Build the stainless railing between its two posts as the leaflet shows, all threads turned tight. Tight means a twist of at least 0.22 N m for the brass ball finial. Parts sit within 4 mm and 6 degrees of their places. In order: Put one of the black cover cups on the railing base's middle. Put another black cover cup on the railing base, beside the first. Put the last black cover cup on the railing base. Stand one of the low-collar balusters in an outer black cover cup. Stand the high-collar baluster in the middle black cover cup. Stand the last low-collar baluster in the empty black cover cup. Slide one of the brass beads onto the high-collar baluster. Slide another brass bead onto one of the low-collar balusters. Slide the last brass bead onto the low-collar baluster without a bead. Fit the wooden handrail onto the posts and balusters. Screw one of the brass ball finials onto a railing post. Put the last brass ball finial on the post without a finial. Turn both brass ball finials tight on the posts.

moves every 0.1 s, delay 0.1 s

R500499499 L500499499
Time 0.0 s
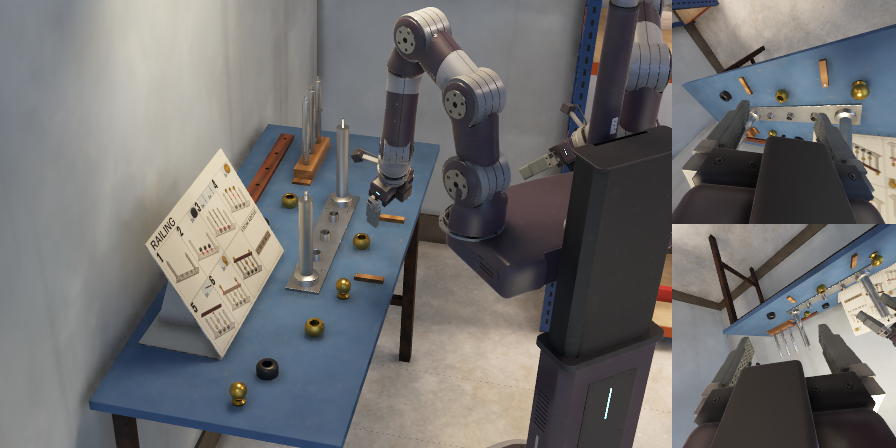C532 R613793773434567533441481421094e652686755 L528805746499591542432530433094e538685712

R497500497501493499500 L500499506502494498500
R492501494502482498500 L500498516505485494500
R491502492503472496500 L501499522507476490500
R493504491505466494500 L500501524506469486500
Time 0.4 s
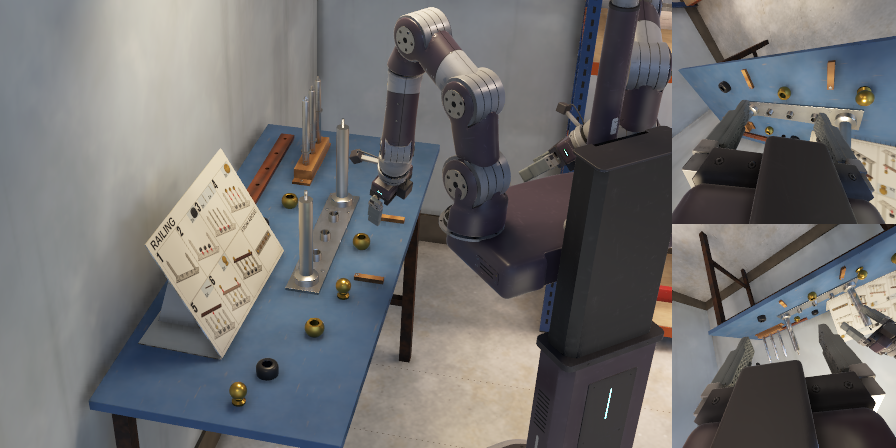C532 R611793772430568523455484412094e652686756 L528804751497589545445536425094e538685713

R498507490506463493500 L500503523506465484500
R502510490507462493500 L500503522506465484500
R508511493508462492500 L500503522506465484500
R513511495510463492500 L500502523506465483500
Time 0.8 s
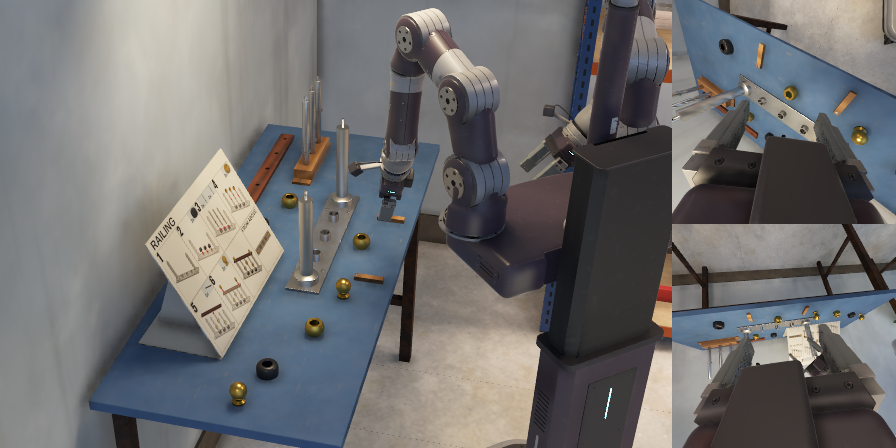C532 R611797769435575492506495400094e649685762 L528806761493587550497550413094e539688719

R516512498511464491500 L500502523507466483500
R517512501511464491500 L500502523507466483500
R518510506512464491500 L499502524507466482500
R519509510513464492500 L499502525508466482500
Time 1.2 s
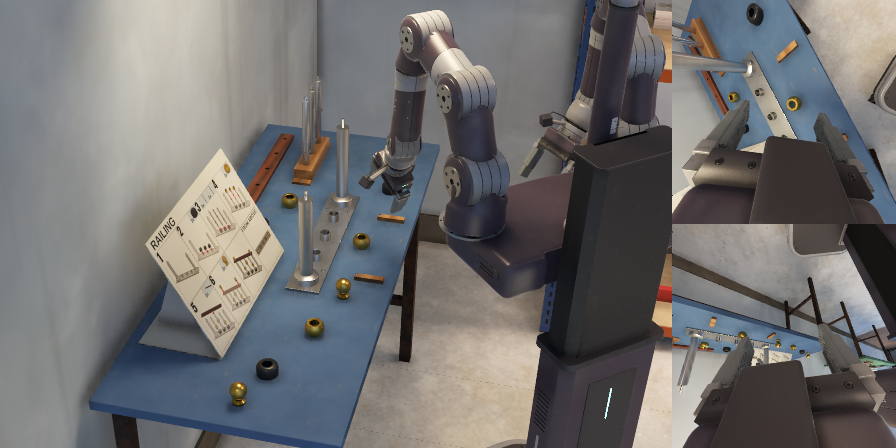C532 R617802770455586475557506418094e646686766 L528807771488584552551550431094e541691726

R518507514514464492500 L499503524508468482500
R516505517515464492500 L499503523508469483500
R512502518515464493500 L501507515504472484500
R509499519514464494500 L504513503498476485500
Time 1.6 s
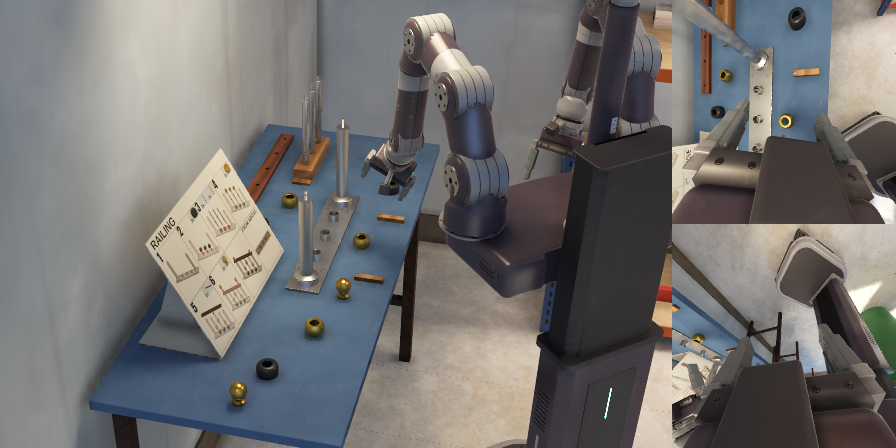C532 R624805777479595477591510460094e641685767 L527809782484583554588537469094e543695732

R505496519513465494500 L506516495494479486500
R502494519513467495500 L507516493493480487500
R497492523514470496500 L508514501496480487500
R492492529517473498500 L509511513500478487500
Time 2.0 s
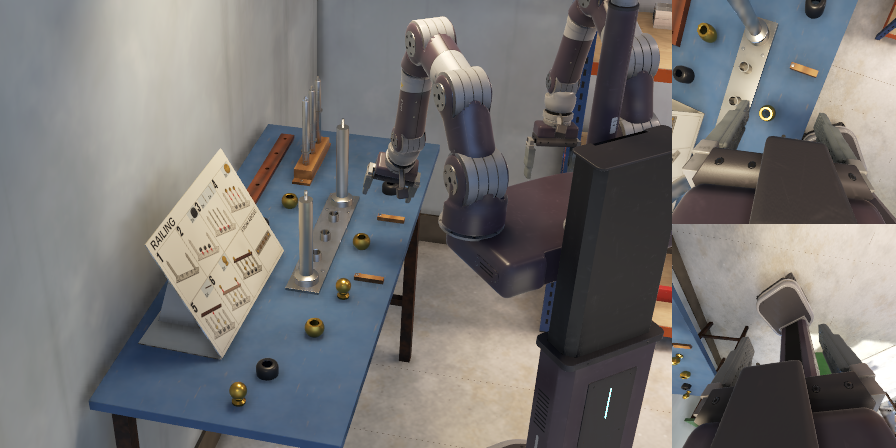C532 R625803786496599490599505511094e636683765 L530816781486590542599517497094e545698736

R482489530518479501500 L508509519502479488500
R472485526516485504500 L507508517503483490500
R470484519513490505500 L505505510502489494500
R474485512510493504500
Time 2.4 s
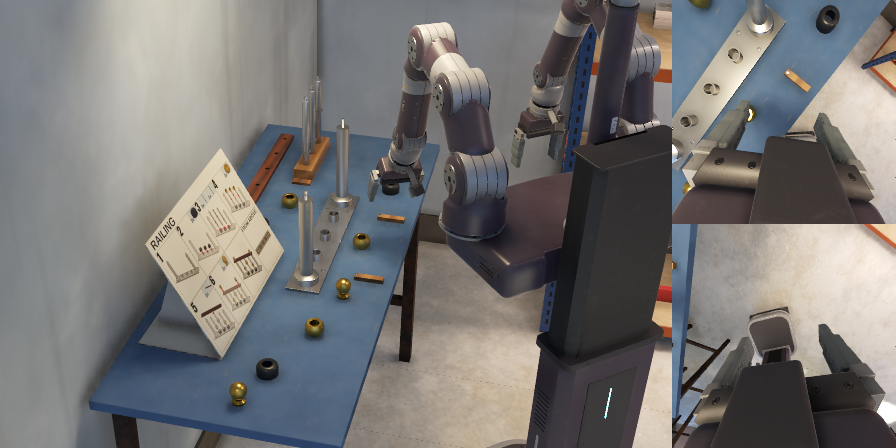C532 R616797799494599513592500539094e633681760 L533821788488591540597501525094e546703741

R484490506507496503500 L501499500
hold
hold
R500500499
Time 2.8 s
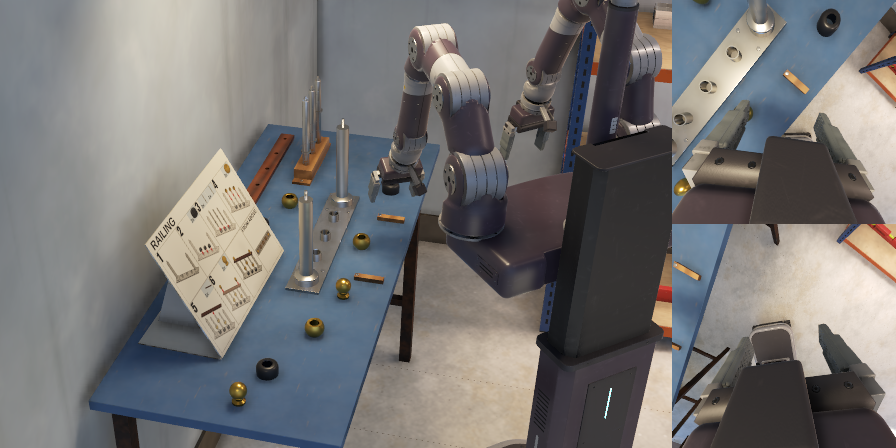C532 R610794801490597520590500544094e631679757 L533821788488591540596500527094e547704741

hold
hold
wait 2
R501499499 L500498499
R501498498
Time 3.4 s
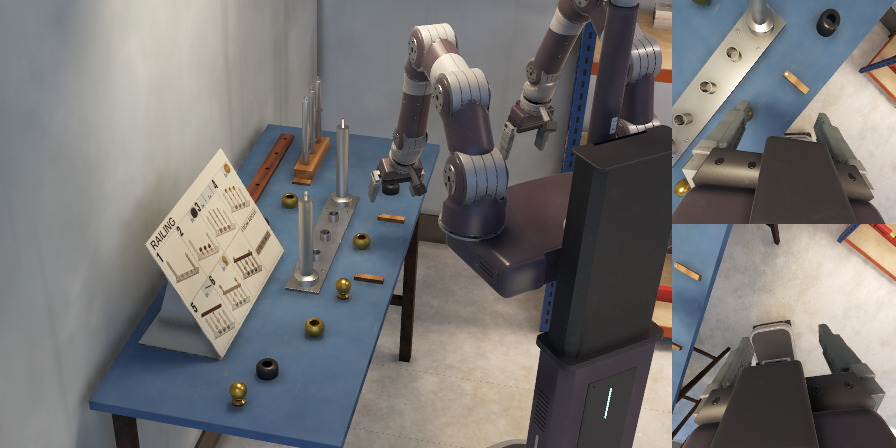C532 R610794801490597520590500544094e631679757 L533821788488591540596500527094e547704741

R501498498 L500498498
hold
hold
hold
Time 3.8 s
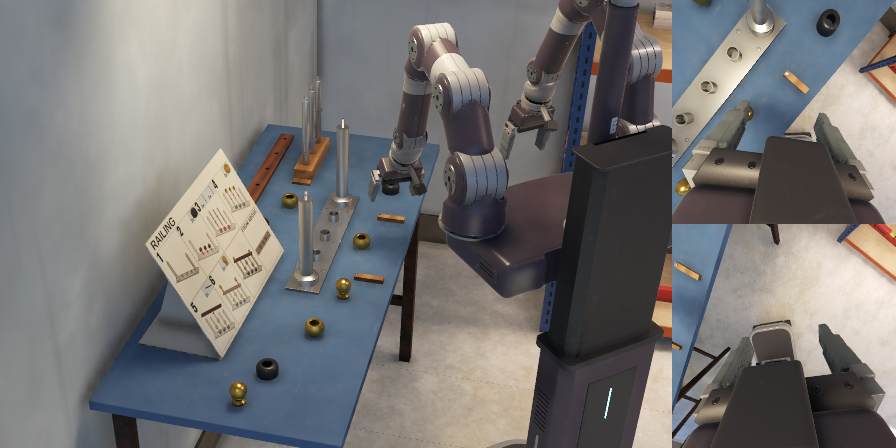C532 R610794801490597520590500544094e632679756 L533820788488591540596500527094e547703741

B501498503
B505494511
B510489521
B516484532
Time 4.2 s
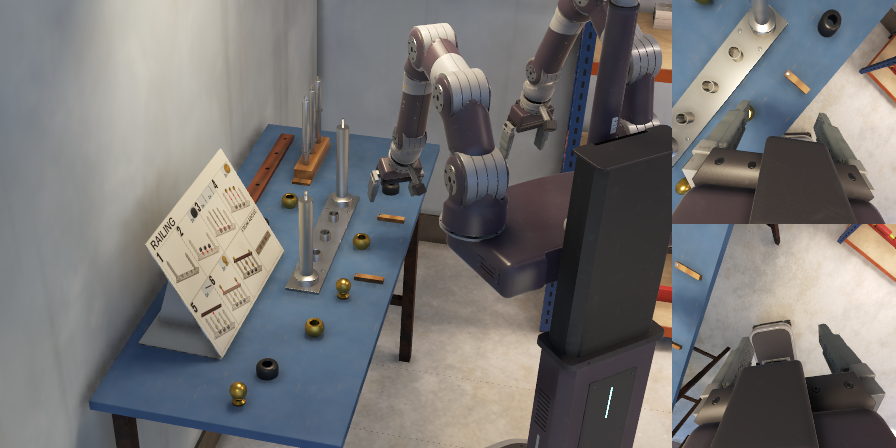C532 R609794801490597520589500545094e631679758 L532820788488591540596500528094e547703741

L501500502 B520478542
B525473552
B529470560
B533467567
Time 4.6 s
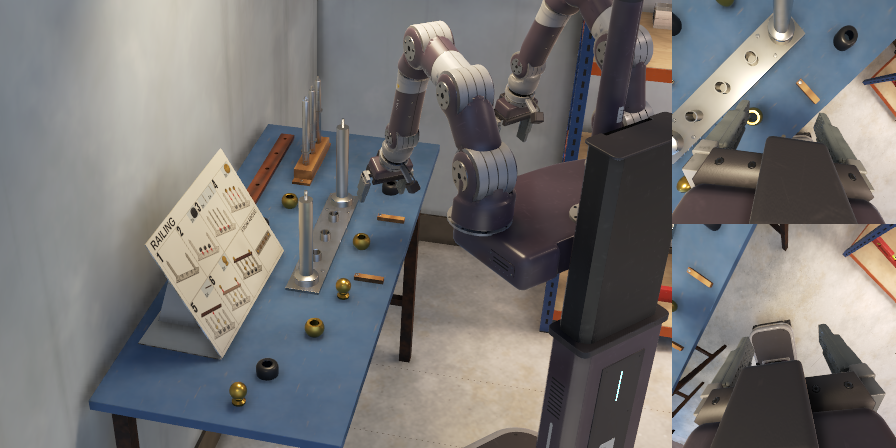C532 R600794812488597519583500555094e627679771 L525820789483591539592500539094e545703744

B536464572
B538462577
B539461580
B540460581
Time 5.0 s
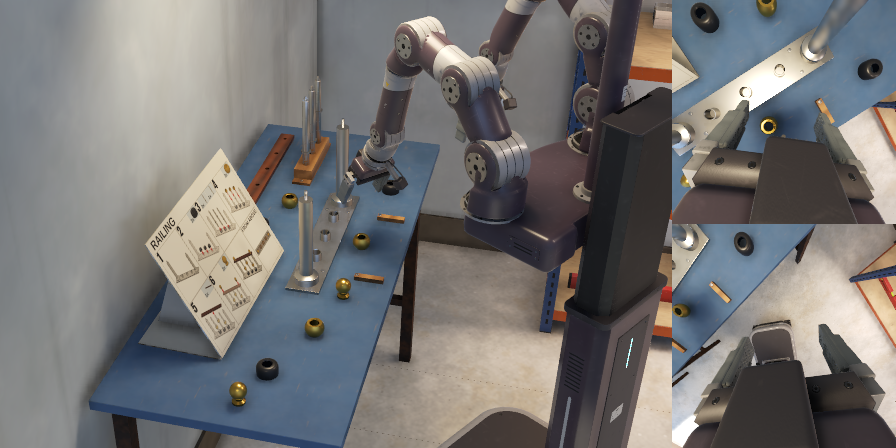C532 R580794827484597516570500571094e615679792 L512820789476591534582500558094e540703749

B541460581
B539461579
B537462576
B535464571
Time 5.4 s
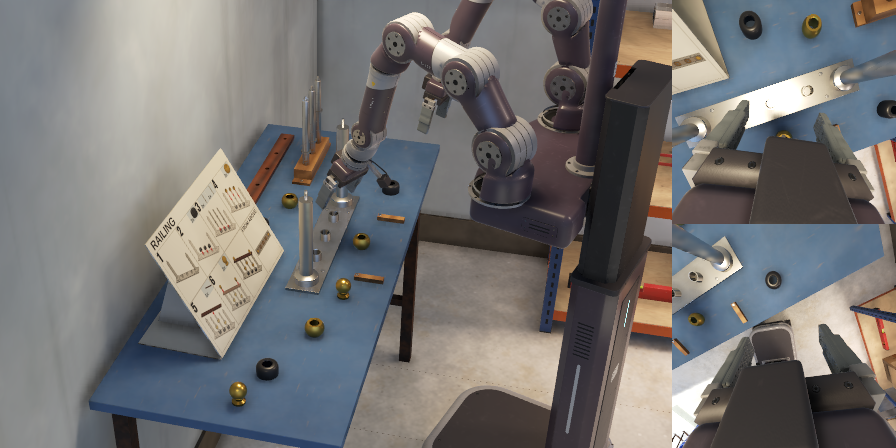C532 R555794838481597511551500586094e597679812 L497820785468591527566500575094e534703753

B533467566
B528471558
B523475549
B519480540
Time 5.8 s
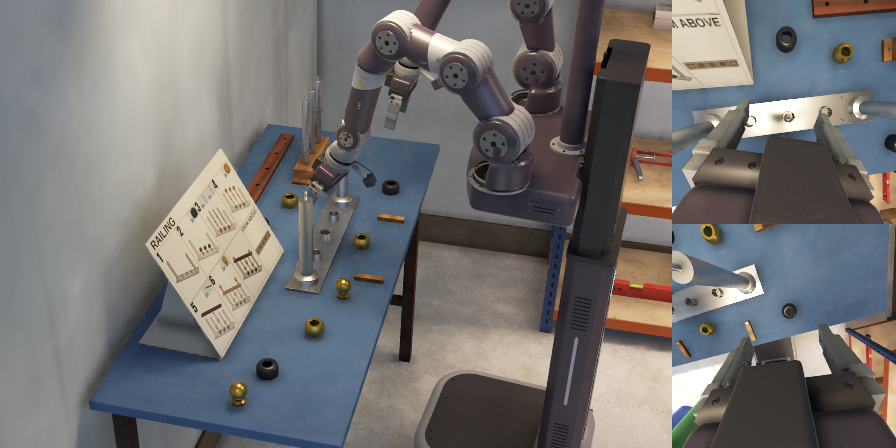C532 R532794843479597507533500594094e579679825 L486820780463591521550500587094e529703755

B514485530
B509490519
B504495508
hold
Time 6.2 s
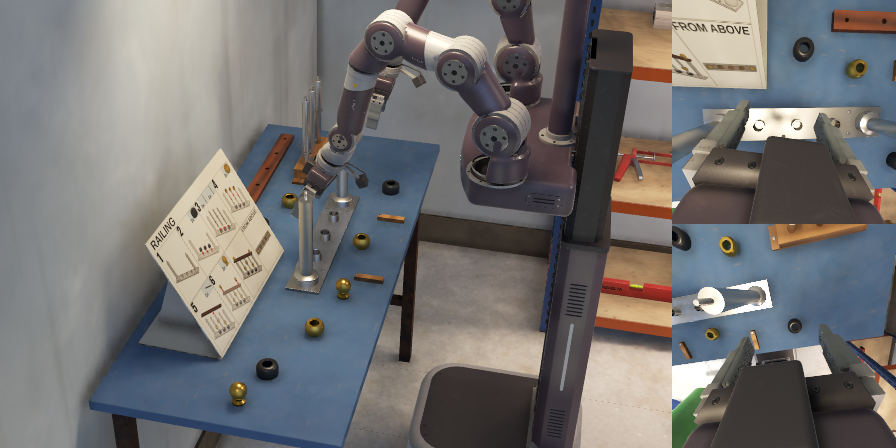C532 R521794843478597505524500597094e569679830 L481820776462591517541500591094e526703755

hold
hold
hold
hold
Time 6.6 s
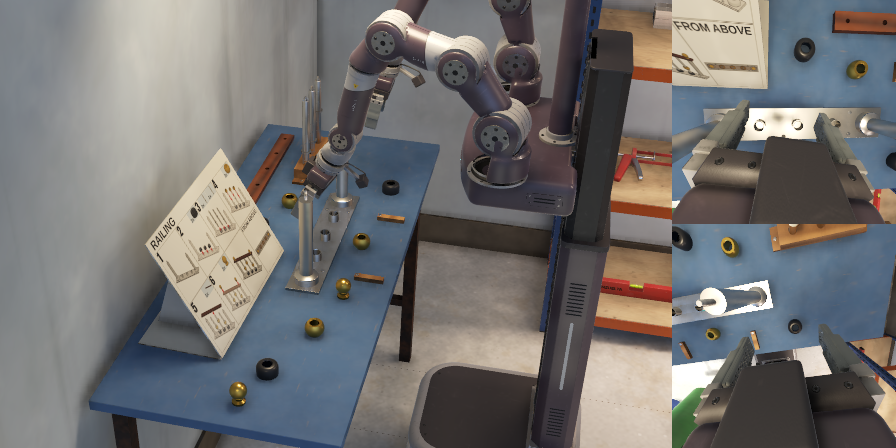C532 R521794843478597506524500597094e569679831 L481820775461591517541500591094e526703756

hold
hold
hold
R508514500500501500476 L496503511500502500476
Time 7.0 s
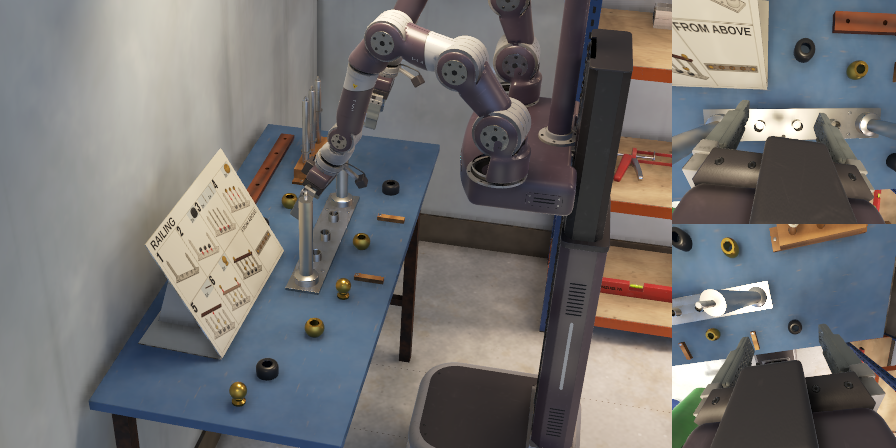C532 R521794843478597505524500597094e569679831 L481820776462591517541500591094e526703756

R515529502500502500500 L490508523500504500500
R520541503500502500500 L483514531500505500500
R523546503500503500500e470528512 L478516534500505500500
R525548503500503500500e468534513 L473518530
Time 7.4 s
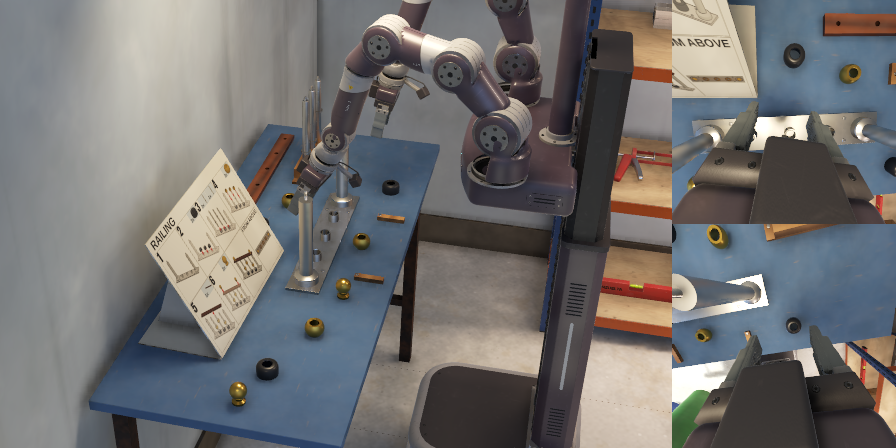C532 R525805843479598506526500597070e563684833 L477824784463591519545500589070e524708760

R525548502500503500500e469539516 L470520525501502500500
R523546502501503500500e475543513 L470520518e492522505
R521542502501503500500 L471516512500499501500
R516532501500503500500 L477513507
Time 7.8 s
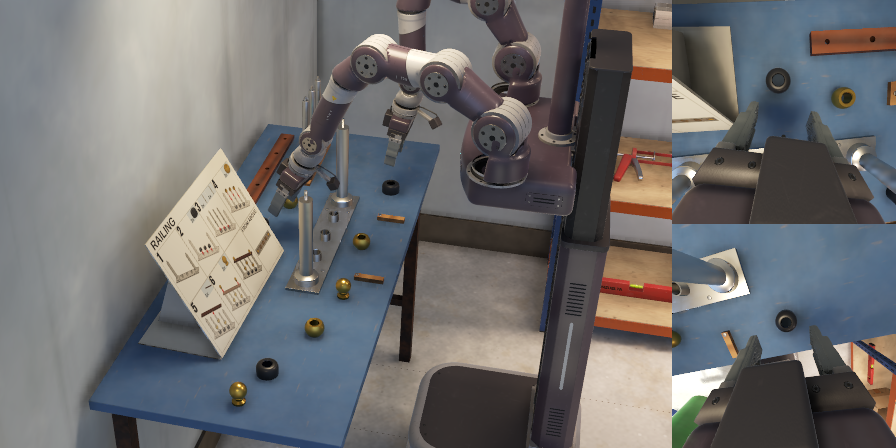C532 R535826845479598506530500595070e550701839 L464833795464591520548500588070e519722765

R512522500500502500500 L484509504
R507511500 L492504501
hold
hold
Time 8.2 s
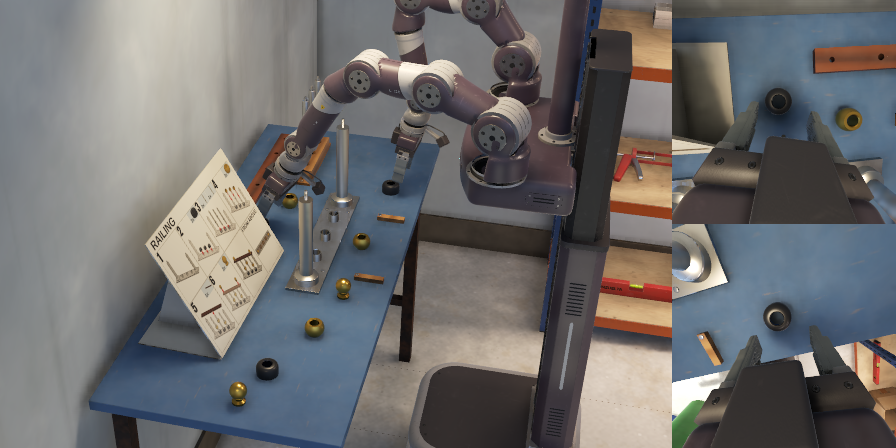C532 R540837845480598507533500594070e546712843 L457837797463591519547501588070e516730766

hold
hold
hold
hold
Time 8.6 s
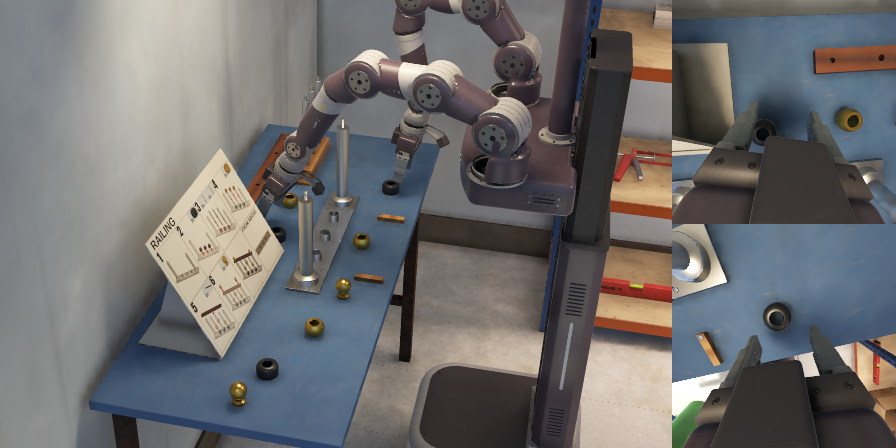C532 R540837845480598507533500594070e546712843 L457837797463591519547501588070e516730766

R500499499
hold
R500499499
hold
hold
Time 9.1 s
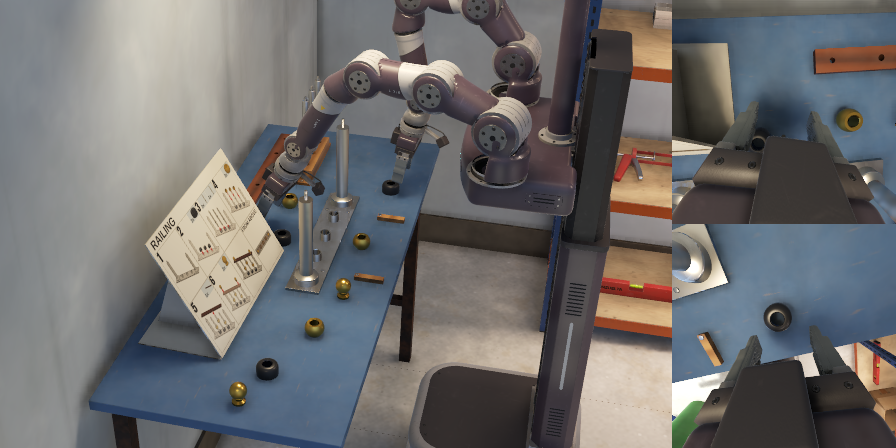C532 R540837845480598507533500594070e546712842 L457837797463591519547501588070e516730766

L504491494502490494500
L507483489504480488500
L510478486504471485500
L512479484503466483500
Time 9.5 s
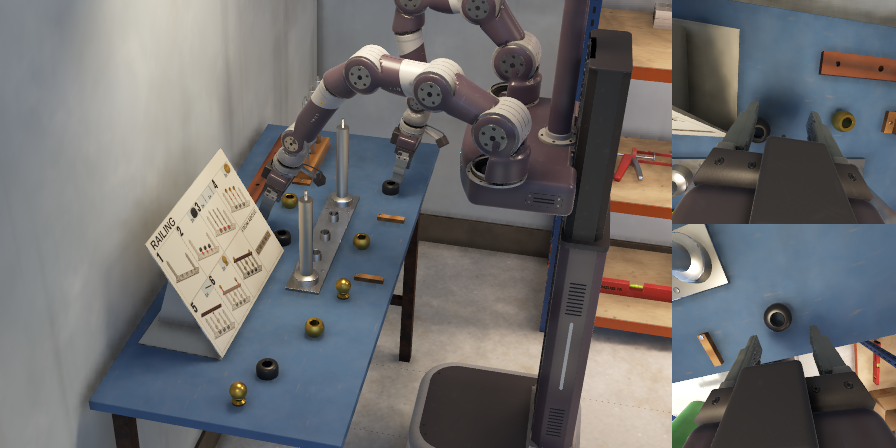C532 R539837845480598507533500594070e546712842 L458833794470594516529493595070e516727765

L513486482502463482500
L513497482501463483500
L512508483499464484500
L511516485497467486500
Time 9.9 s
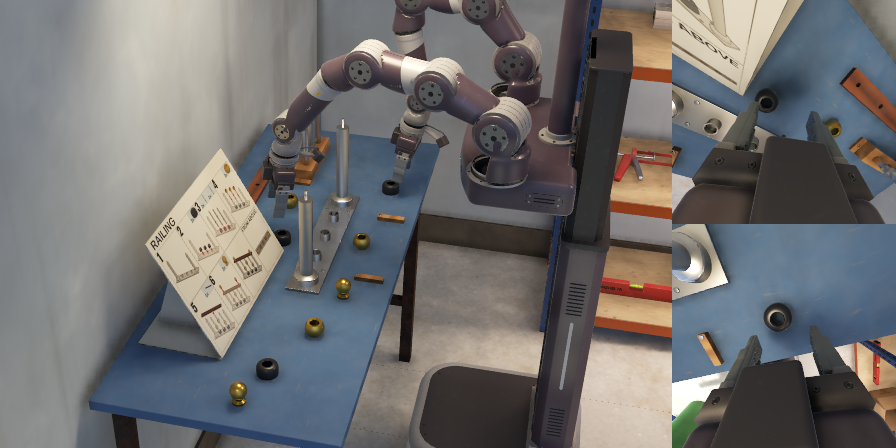C532 R540837845480598507533500594070e546712842 L463829787488599506475491596070e515723763

L508517488497474490500
L506514491498482493500
L504507495499491497500
hold
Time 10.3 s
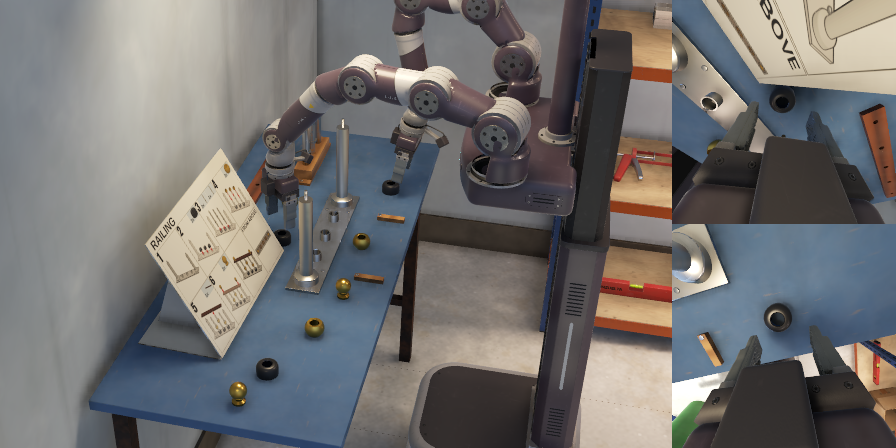C532 R539837845480598507533500594070e546712842 L466836783501600500443501582070e513731762

L501499500500500500500
L501499500500500500500
hold
hold
L501511500
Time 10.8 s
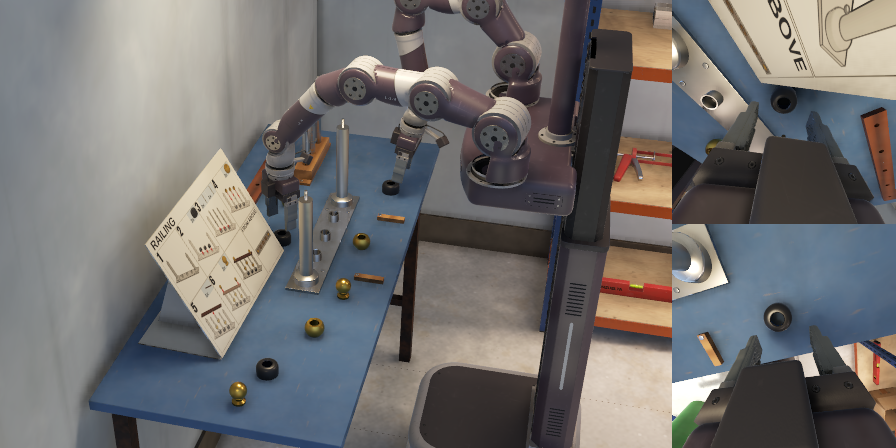C532 R540837845480598507533500594070e546712842 L466836783501600500442501581070e513732762

L500522500
L501525499
L500520499
L501516499
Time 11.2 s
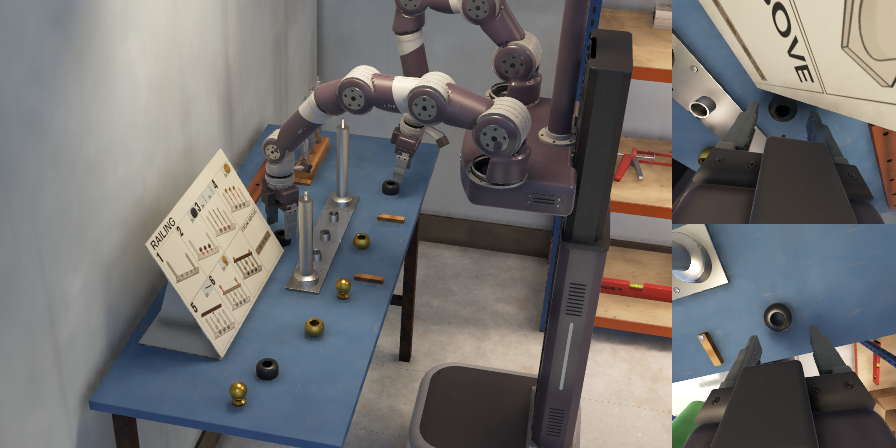C532 R540837845480598507533500594070e546712842 L466844783501600499442501582070e512739762

L501512500
L501507500
hold
hold
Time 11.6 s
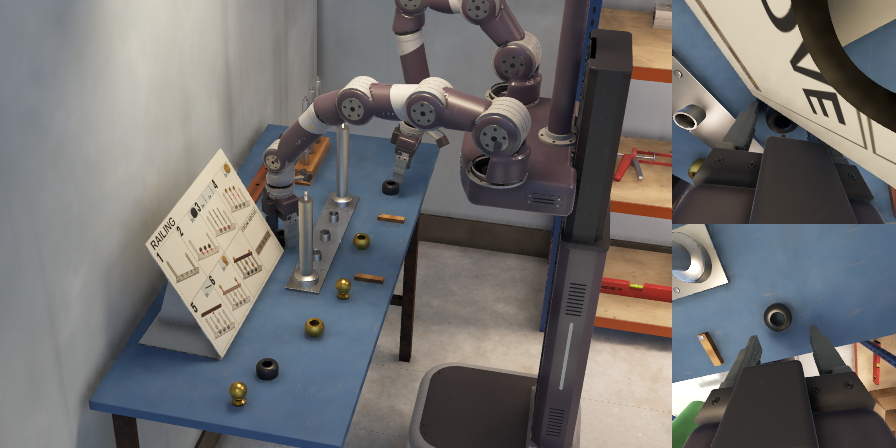C532 R540837845480598507533500594070e546712842 L466849783501600499442501582070e512744762

L502499499
hold
hold
hold
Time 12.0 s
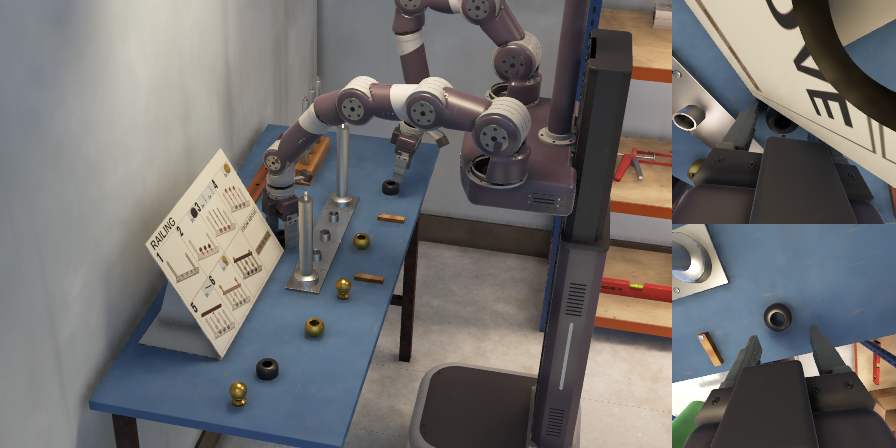C532 R540837845480598507533500594070e546712842 L466849783501600500442501582070e512744762

L500499499500500500460
L501499499500500500460
L501499500500500500460
L501499500500500500490
L504492500500504500490
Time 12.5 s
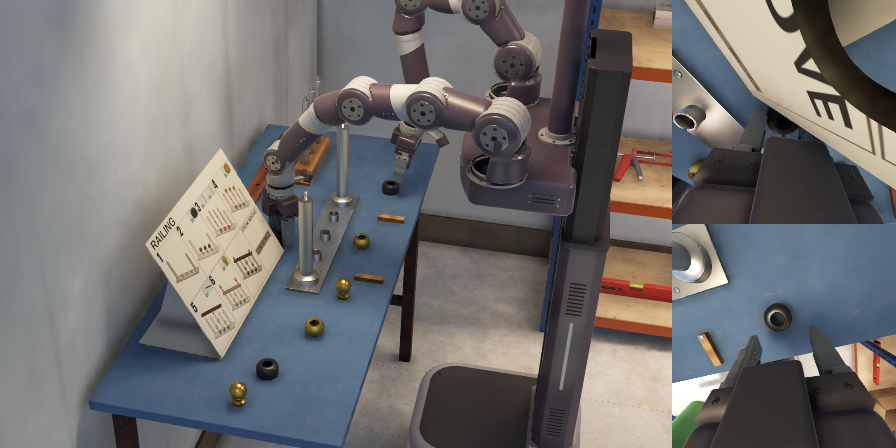C532 R540837845480598507533500594070e546712842 L466849783501600499442501582045e512744762

L511479499500512500490
L520472500500523500500
L529476500500534500500
L535484500500541500500
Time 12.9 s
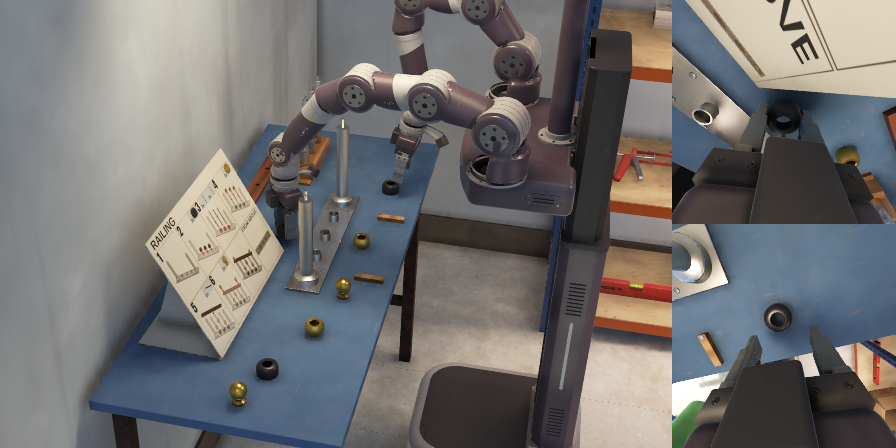C532 R539837845480598507533500594070e546712842 L470843783500600500457500590045e513734763

L536490499500543499500
L534494499499541499500
L532497499499538499500
L527499500500532499500
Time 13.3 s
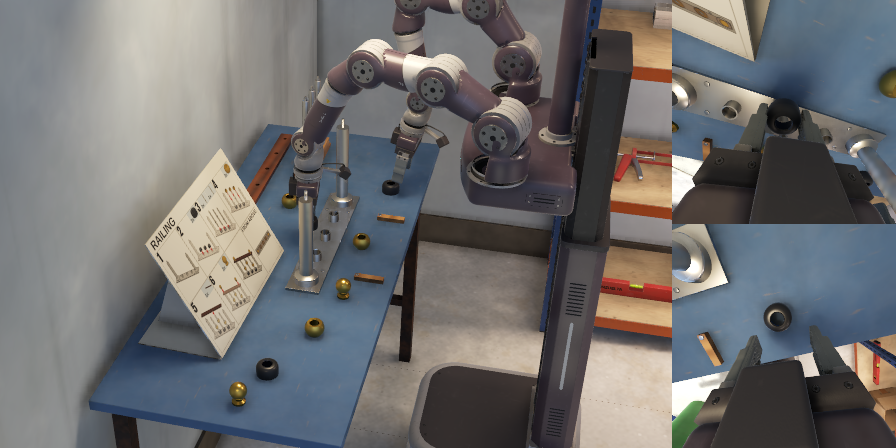C532 R540837845480598507533500594070e546712842 L484838783500600500516500599045e518722765

L520500500500524500500
L512500500500514500500
L506500499500506499500
hold
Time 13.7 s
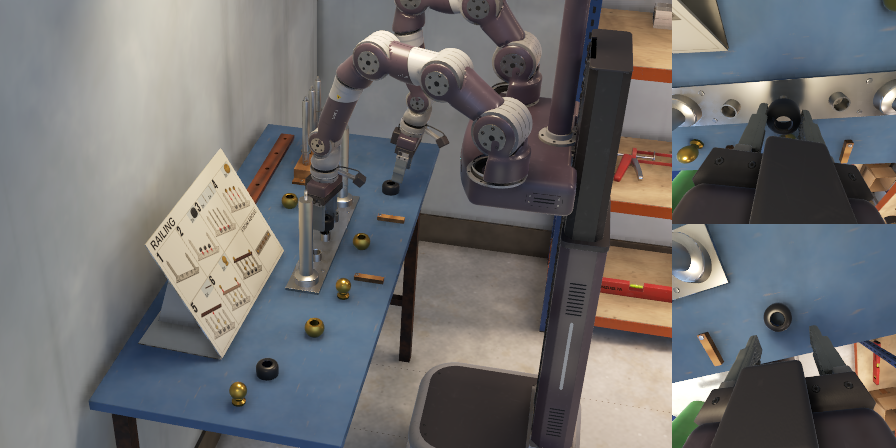C532 R540837845480598507533500594070e546712842 L493838783500600499550500587045e521719767

hold
hold
hold
R493503499500500501500 L500503499
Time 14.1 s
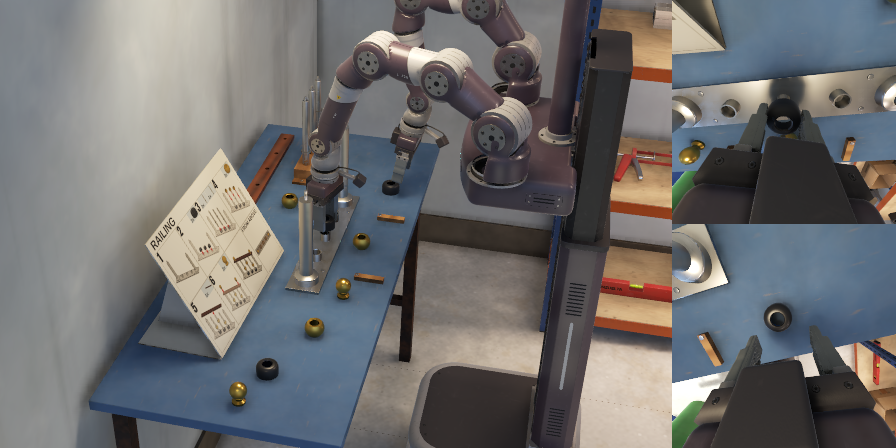C532 R540837845480598507533500594070e546712842 L493838783501600499551500586045e521719767

R486509498501500503500 L500507499
R486517499 L500507499499500499500
R491522500 L501505499
R495521501 L501505499500500500500
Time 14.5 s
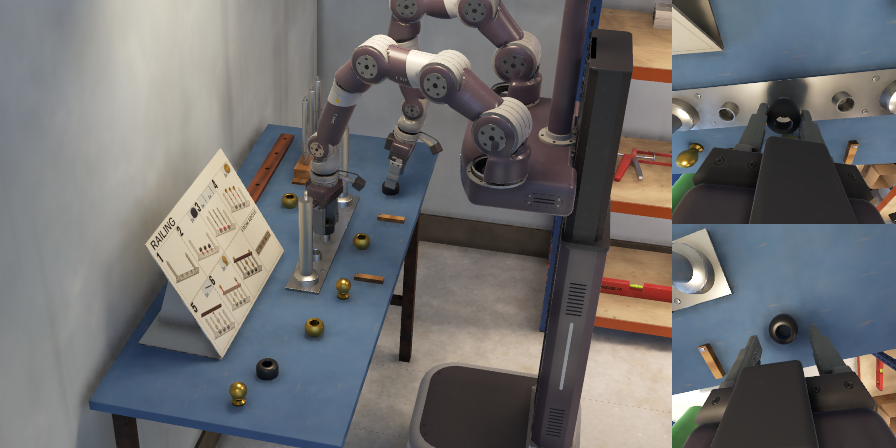C532 R535842845477597508533500594070e544716841 L493841782502600498551500586045e520722767

R498515501 L501506499
R499507500 L501510499
L501512499
L501511500
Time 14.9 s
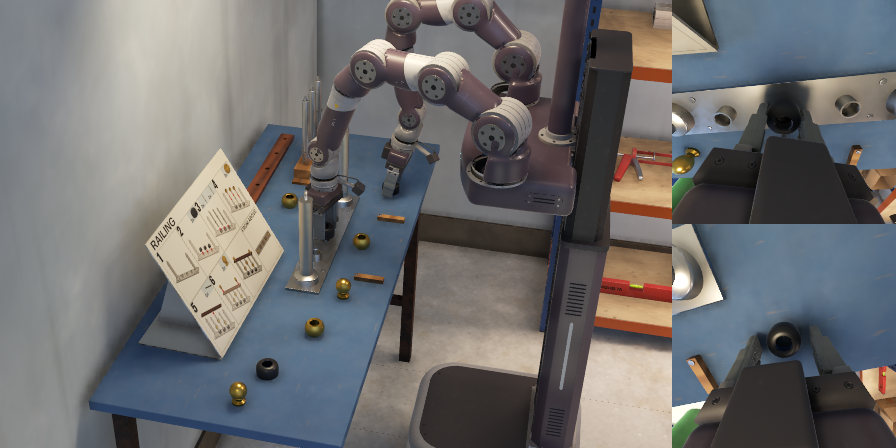C532 R533848845477597508533500594070e541723842 L493845782502600499551500586045e519725767

L501506500
L501503499
hold
hold
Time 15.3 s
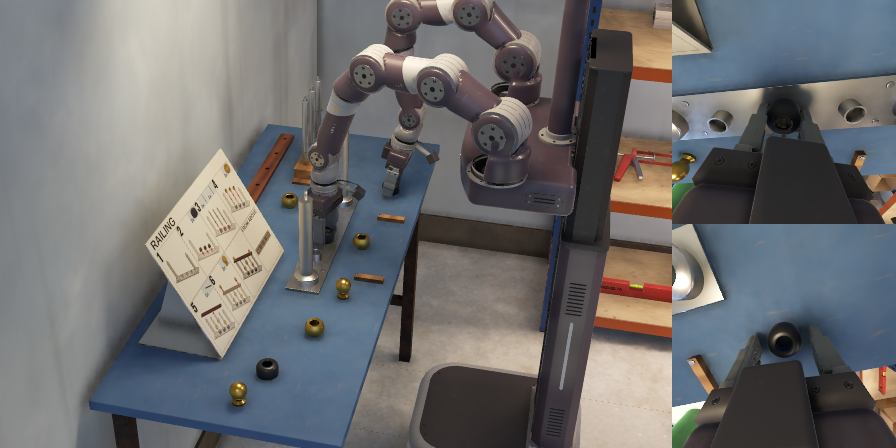C532 R533848845477597508533500594070e541723842 L493847782502600499551500586045e519727768

hold
R501500499500500500460 L501500499500500500525
R501499499500500500460
R501499500500500501460
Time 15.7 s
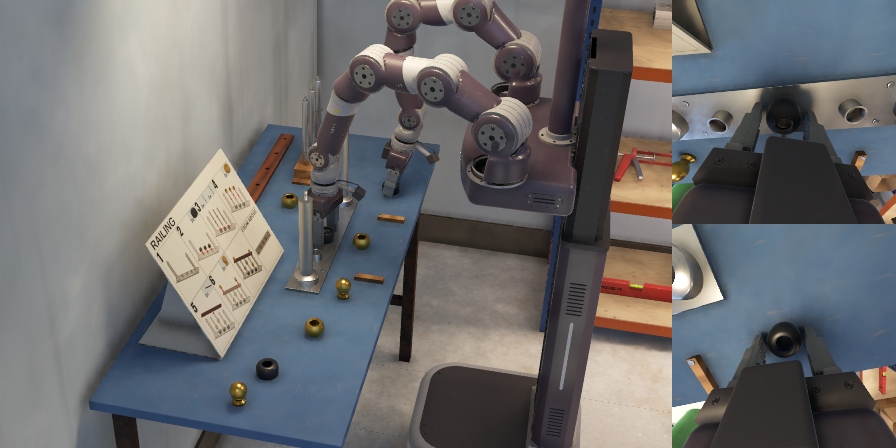C532 R533848845477597508533500594045e541723842 L493847782502600499551500586070e519728768

R501499500500500501490
R499492496500498500490 L500491499
R496479489500496500490 L498478499
R492473478500491500500 L502471491501498501500
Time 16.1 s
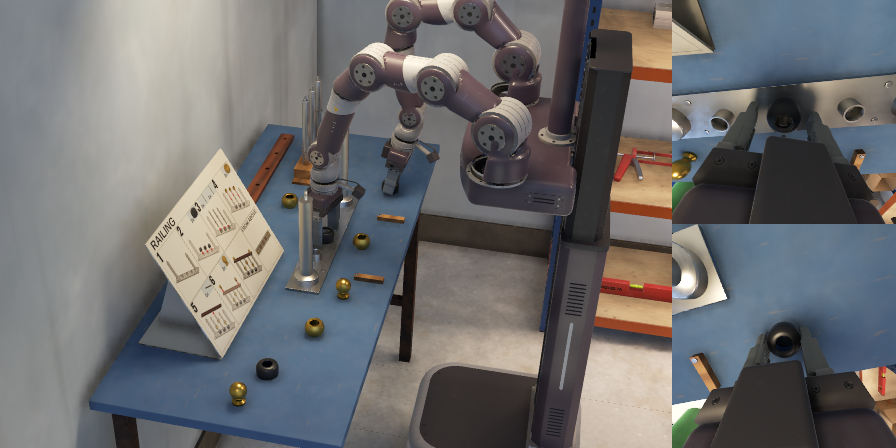C532 R533846844476597507531501595045e542722842 L493845782502600499551500586070e519727768

R487477466500486500500 L511475479502496502500
R483484456500483500500 L519484467502494503500
R482489451500482500500 L523491457501491504500
R479492450499482500500 L522494450501488505500
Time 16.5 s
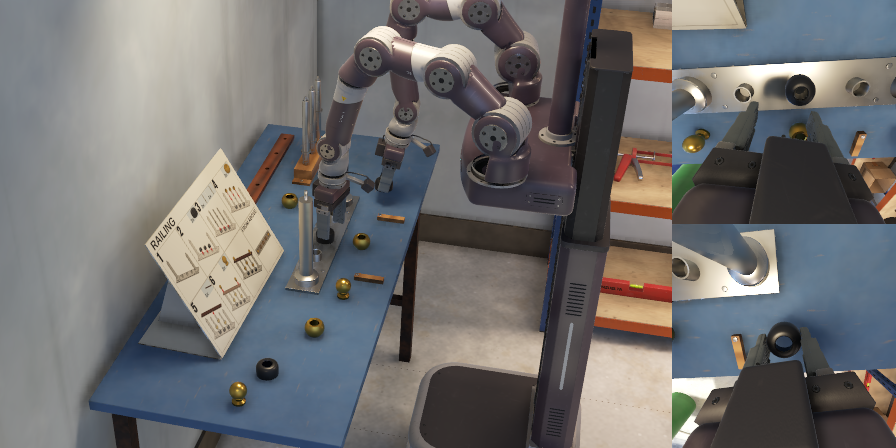C532 R527837829476597503512500599045e542713829 L498836772498600501545500589070e521715762

R474495451499483500500 L518495447502486505500
R467497457499485500500 L512495445502484505500
R459499465499489500500 L505495444501483505500
R455500476499495500500 L498496445500482505500
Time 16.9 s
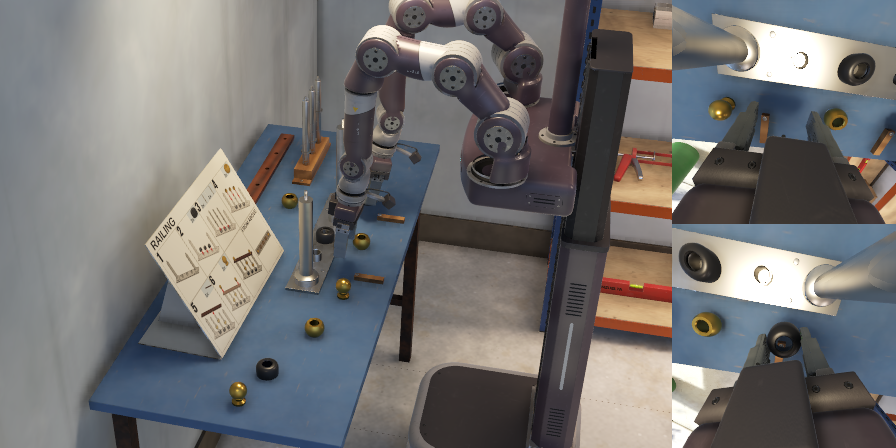C532 R514835810476597498489500599045e541711813 L504834750490599503525499597070e521709748

R457502487 L493497446500481505500
R465502495 L487497446499481505500
R475501499 L483498445499482505500
R486500500 L479499446499483506500
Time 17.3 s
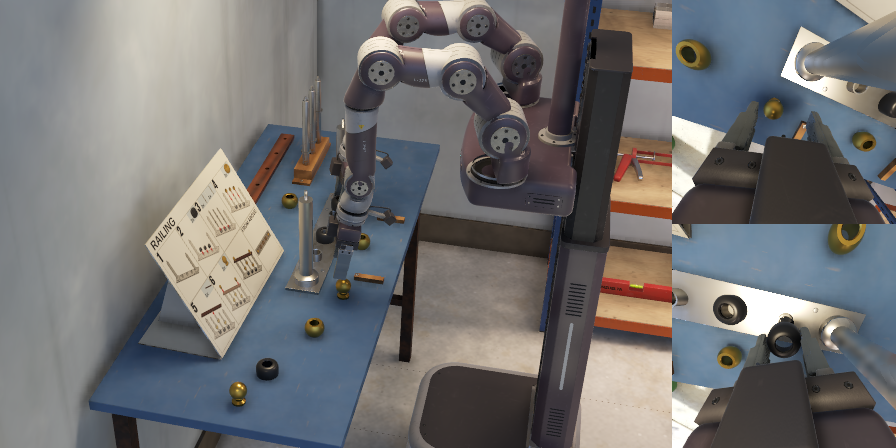C532 R497836805477597496486500599045e538716810 L500833728483598500499500600070e520708730

L476499446498484506500
L473499447498485506500
L471500448498487506500
R501500501 L470501449497488506500
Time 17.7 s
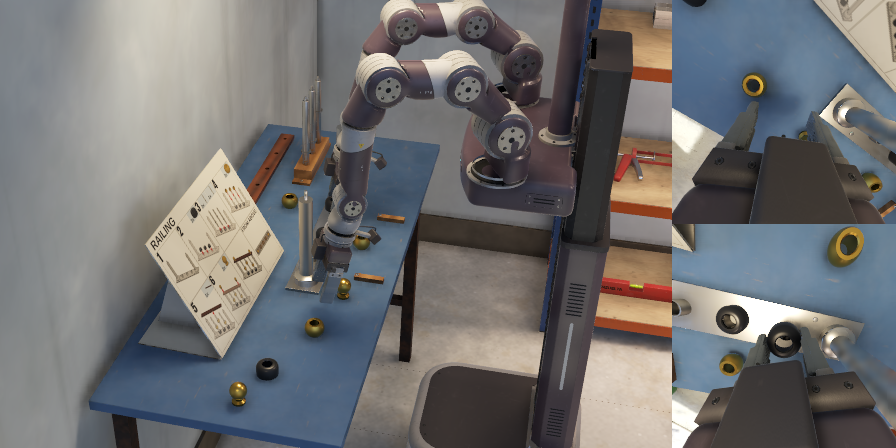C532 R495836804476597497486500599045e537717810 L490833706475597495476499597070e520710715

L470501449497489506500
L471502448497490506500
L472502447497491506500
L475503448497491505500
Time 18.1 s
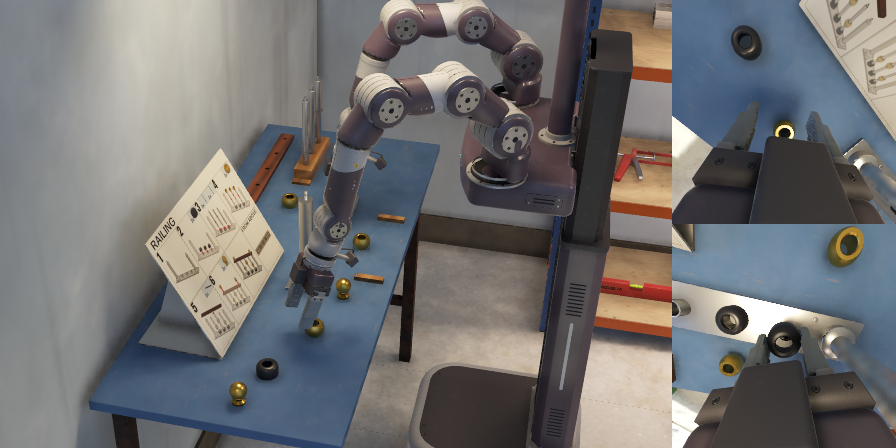C532 R495836805476597497486500599045e537717811 L477835684469594487461500592070e520715704

L478503450497492505500
L483503456498493505500
Re501501500 L489502466498495504500e498514483
Re502501500 L494501479498497503500e497508488
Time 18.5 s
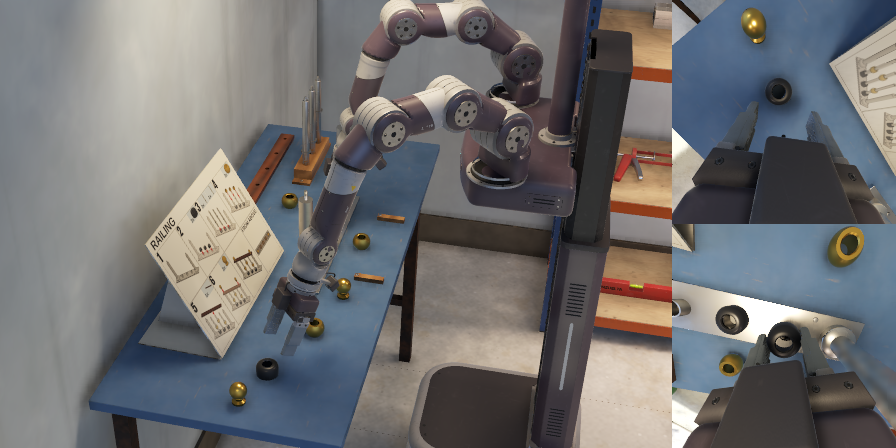C532 R495836804476597497486500599045e537717811 L468837665465592481452500587070e519723695

L498500490
hold
hold
hold
hold
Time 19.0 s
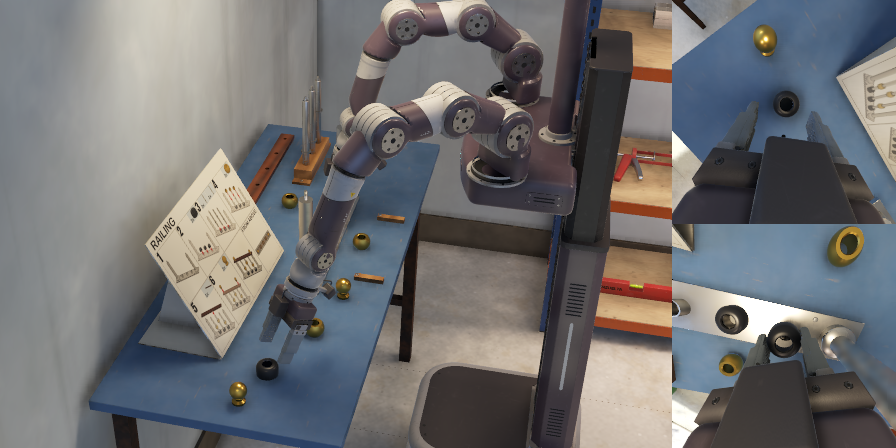C532 R495836805476597497486500599045e537717811 L466837661464591479450500587070e519725692

hold
hold
R502499501
R502499502
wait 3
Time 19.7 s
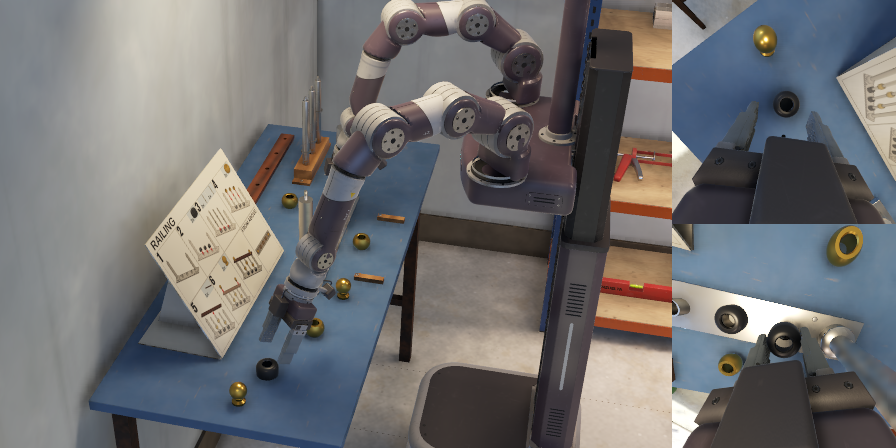C532 R495836805476597497486500599045e537717811 L466837661464591479450500587070e519725692

R501503501500501499500 L496509500
R500508502 L491518499500501500500
R500508502 L490521498
R500506501 L493518497
